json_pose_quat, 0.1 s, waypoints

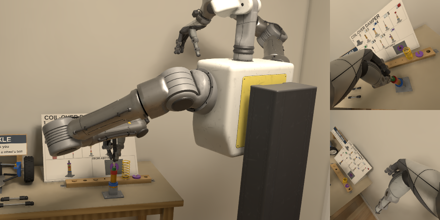R 525 -205 583, 0 0 -100, 100 0 0, 104, tips 9 -10 133, 25 112 135, 7 113 135, -11 113 131. L 550 127 168, 0 1 -100, -100 6 0, 7, tips 16 -37 134, 26 -60 136, 6 -62 135, -11 -43 71. Base. Camera -839 1092 734, 74 -64 -21, -65 -76 6
{"right": {"position": [0.525, -0.205, 0.583], "rotation": [0.001, -0.707, -0.707, 0.000], "gripper": 0.104, "thumb": [0.009, -0.010, 0.133], "index": [0.025, 0.112, 0.135], "middle": [0.007, 0.113, 0.135], "ring": [-0.011, 0.113, 0.131]}, "left": {"position": [0.550, 0.127, 0.168], "rotation": [0.002, -0.684, 0.729, 0.004], "gripper": 0.007, "thumb": [0.016, -0.037, 0.134], "index": [0.026, -0.060, 0.136], "middle": [0.006, -0.062, 0.135], "ring": [-0.011, -0.043, 0.071]}, "base": [0.000, 0.000, 0.000]}

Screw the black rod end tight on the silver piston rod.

{"right": {"position": [0.525, -0.204, 0.583], "rotation": [0.000, -0.707, -0.707, 0.000]}, "left": {"position": [0.551, 0.128, 0.167], "rotation": [0.001, -0.576, 0.817, -0.001], "gripper": 0.000, "thumb": [0.016, -0.039, 0.134], "index": [0.026, -0.057, 0.135], "middle": [0.006, -0.061, 0.135]}, "base": [0.001, 0.000, 0.000]}
